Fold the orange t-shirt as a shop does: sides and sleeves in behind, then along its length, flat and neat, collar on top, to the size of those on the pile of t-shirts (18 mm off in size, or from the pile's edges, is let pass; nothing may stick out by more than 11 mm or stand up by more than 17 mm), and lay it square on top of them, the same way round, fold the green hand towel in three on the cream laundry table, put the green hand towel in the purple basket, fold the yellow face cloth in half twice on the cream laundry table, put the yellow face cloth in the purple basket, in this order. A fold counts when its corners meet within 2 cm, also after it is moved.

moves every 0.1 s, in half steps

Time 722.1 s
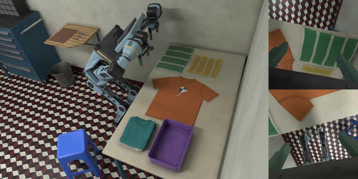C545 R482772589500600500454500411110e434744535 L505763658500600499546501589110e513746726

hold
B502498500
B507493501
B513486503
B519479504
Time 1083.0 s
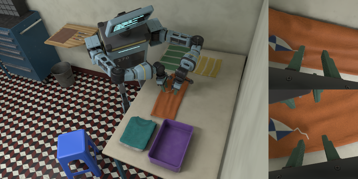C545 R517824557518598492458500409040e435756536 L536824547482598509458500409039e582760609

R502532498 L494532499
R502532500 L496530499
R502532498 L496530499498500498500
R500532498 L498532500
R500532500 L500530500
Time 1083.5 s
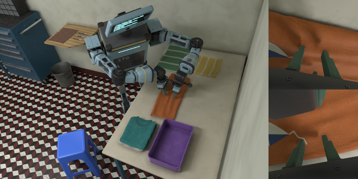C545 R518833556518598492458500409040e436761537 L535833547483598508458500409039e581763608

R500528500 L500528500
R500526500 L498524500
R500520500 L500518500
R500514500 L500512500
R500508498500500502500 L500508500
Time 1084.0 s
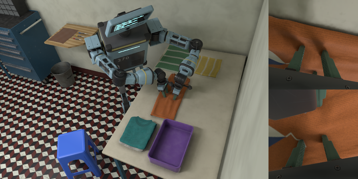C545 R518838557518598492458500409040e436764538 L535838547483598508458500409039e580766608

R500508498
hold
hold
R500508500500500500494 L500506500500500500495
hold
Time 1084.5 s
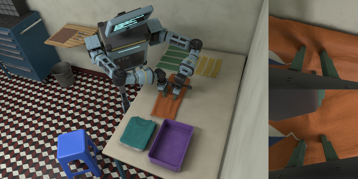C545 R518838557518598492458500409034e436764538 L535838547483598508458500409034e580766608

hold
hold
R498508498500500500493 L500506502500500500494
hold
R500508498
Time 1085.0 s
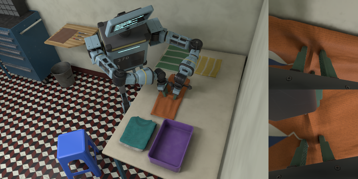C545 R518838557518598492458500409028e436764538 L535838547483598508458500409028e581766608

R500508498500500502494 L500506500502500500493
hold
hold
R500508500500500500493 L500506502500500502494
hold
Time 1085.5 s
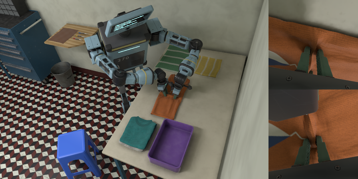C545 R518838557518598492458500409016e436764538 L535838547483598508458500409016e580766607

hold
R498508498500500500494 L500506500500500500493
hold
hold
R500508498500502502494 L502506502502500500495
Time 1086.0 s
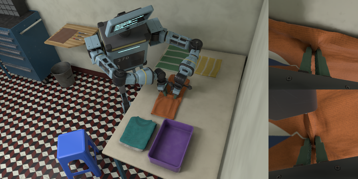C545 R518838557518598492458500409006e436764538 L535838547483598508458500409005e581766608

R500508498500502502494 L502506502502500500495
hold
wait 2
L500506502500500500490
hold
hold
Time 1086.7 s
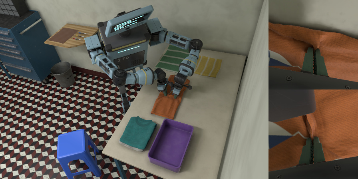C545 R518838556517598492457500410004e437764538 L535838547483598508458500409004e581766608

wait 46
R500502500 L500500500
R500494500 L500492500
R500484500 L500484500
R498474500 L500474502
R498470500 L500468502
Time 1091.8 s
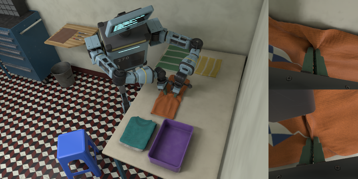C545 R518834556517598492457500410004e436762538 L535834547483598508458500409004e581765608

R500466500 L502466500
R500464500 L502466500e504480499
R500464500 L500466500
R500466500 L500466500
R500466500 L500466500
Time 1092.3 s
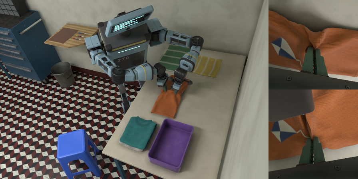C545 R518824556517598492457500410004e436757536 L535824547483598508458500409004e582760609

R500468500 L500468500
R500472500 L500474500
R500478500 L500480500
R500484502 L500486500
L500492500
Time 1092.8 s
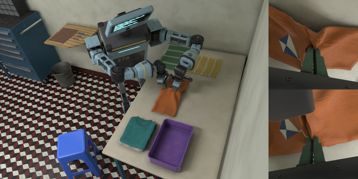C545 R518818556517598492457500410004e436753536 L535818547483598508458500409004e583758609

hold
hold
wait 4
R500504500 L500504500
R500508500 L500508500
R500512500 L500512500
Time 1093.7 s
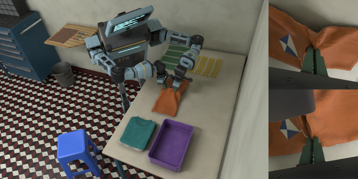C545 R518819556517598492457500410004e436754536 L535819547483598508458500409004e583758609

R500514500 L500516500
R498518500 L500518500
R498520500 L500520500
R500522498 L500520500
R500522498 L502522500
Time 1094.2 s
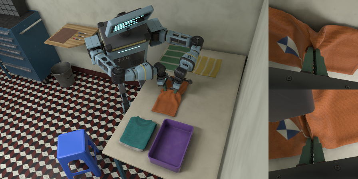C545 R518825556517598492457500410004e436756536 L535824547483598508458500409004e582760609

R500520500 L502522498
R500520500 L500520498
R500520500 L500518500
R500516500 L500516500
R500512500 L500514500
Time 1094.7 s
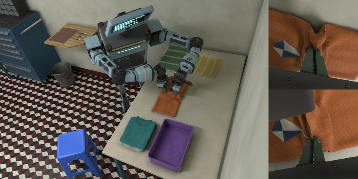C545 R518829556517598492457500410004e436759537 L535829547483598508458500409004e582762608

R500510500 L500510500
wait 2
L500500500
hold
R500500500500500500510 L500500500500500500510
hold
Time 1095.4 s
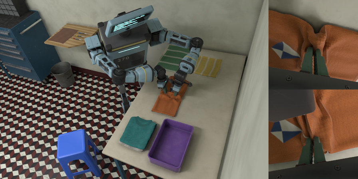C545 R518830556517598492457500410012e436760537 L535830547483598508458500409013e582763608

hold
hold
R500500500500500500508 L500500500500500500508
R500496500 L500496500
R500490500 L500490500
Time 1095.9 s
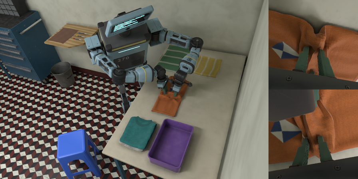C545 R518830556517598492457500410022e436760537 L535830547483598508458500409022e582763608

R500476500 L500476500
R498466500500500500503 L500466500500500500503
R495466497 L501468494500500498500e501480496
R491474495503498504500 L502474488499500496500
R486474490503498506500 L503474479497500494500
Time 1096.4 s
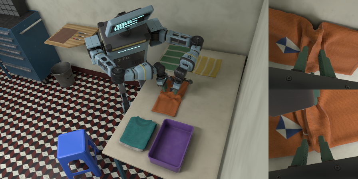C545 R517823556516598493458500409025e435756535 L536823546484598508458500409025e582759607

R483472483503500508500 L503474471497500494500
R476482476503500508500 L502484461497500492500
R470496468503500506500 L497496454497500492500
R465506461503500506500 L492504449497500494500
R462508454503500506503 L489508443497500494503
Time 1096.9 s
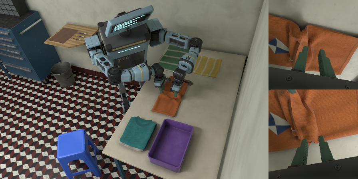C545 R510819548510599495458500409025e430753532 L535819535490599505458500409025e577758599

R462510452503500506500 L486510441497500494500
R461512450503500506500 L484512442497500494500
R464516451503500506500 L485516444497500494500
R467518457503500506500 L485518448497500494500
R470522464503500506500 L489522455497500494500
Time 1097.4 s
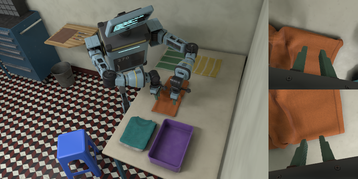C545 R500823535505600498458500409028e421755527 L532823519495600503458500409028e567760586

R475526472503500506500 L492526465497500494500
R482534477501500506500 L495534472497500494500
R487538482501500504500 L496538476495500497500
R490536489501500504500 L497536484
R495526493 L496528490498500498500
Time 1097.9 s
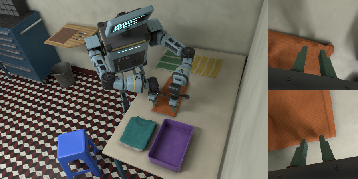C545 R495832529500600500458500409028e419759527 L530832512499600500458500409028e561764581

R497514496 L499514494
hold
hold
hold
R500506500 L500506500
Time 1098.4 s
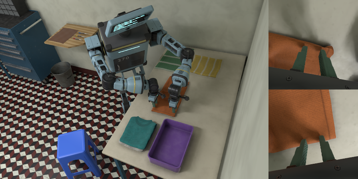C545 R494834529500600500458500409028e419760527 L530834511500600500458500409028e560765580

R498514502 L500514500
R498518502 L500516500
R498516500 L500514500
R498516500 L502514500
R498516500 L502516500
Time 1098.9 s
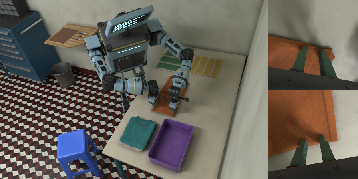C545 R494838529500600500458500409028e419763528 L530838511500600500458500409028e559766580

R498510500
hold
hold
R498506500502500502495 L500506500502500500495
hold
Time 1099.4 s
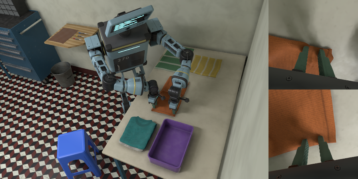C545 R494839529500600500458500409023e419763528 L530838511500600500457500410023e559767580

hold
hold
R498506500500500500495 L500506500500500500495
hold
hold
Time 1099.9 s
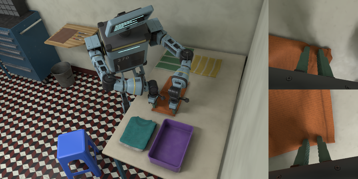C545 R494839529501600500458500409019e418763527 L530838511500600500457500410018e559767580

R498506500500502502494 L502506502500500500494
hold
hold
R500506500500500500493 L500506502502500500494
R500506500500500500493 L500506502502500500494
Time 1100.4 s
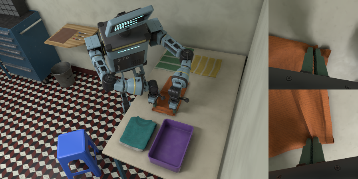C545 R494839529500600500457500410003e419763528 L530838511500600500457500410005e559767580

R498506500500500502495 L500506500500500500495
hold
hold
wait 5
R497502496 L500502498
R495498493 L499498494
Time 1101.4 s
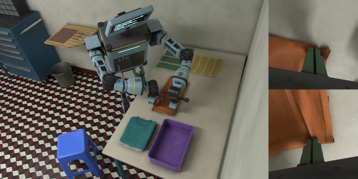C545 R494838529500600500457500410002e419763528 L530838510500600500457500410002e559767580

R494496489 L496496490
R491496485 L494496487
R491498481 L491496481
R490498477 L488498478
R488498478 L488500478
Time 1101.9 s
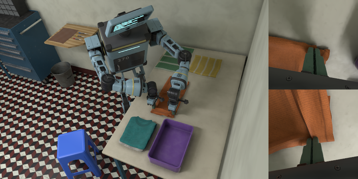C545 R491838524499600500457500410002e417762527 L528837506500600500457500410002e555767576

R488500478 L488500476
R490500477 L490500475
R490500475 L490500477
R490500475 L490500477
R490500477 L490500475
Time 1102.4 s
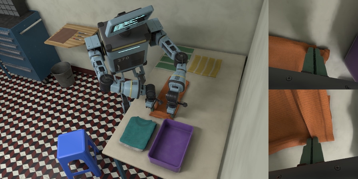C545 R488838518499600500457500410002e414762526 L525837499500600500457500410002e548767572

R488500478 L488502476
R488500478 L488502478
R491502479 L491500479
R493502481 L491500481
R493500485 L493500485
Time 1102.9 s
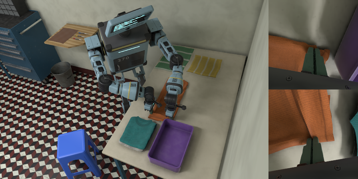C545 R486838512499600500457500410002e412762525 L522837493500600500457500410002e539767567

R494500489 L494502491
L497500494
hold
L500500500
hold
R500500500500500498510 L502502500500498500510
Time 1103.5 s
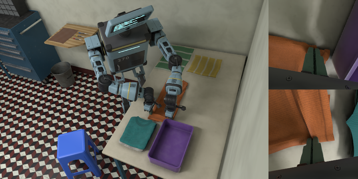C545 R485838511500600500457500410002e412762525 L522837492500600500457500410002e537767566

L502500502
R500498502500500500513 L500498502500500500511
R503492506 L503490504
R503484506500500500503 L503484506500500500503
R503478506 L503478506
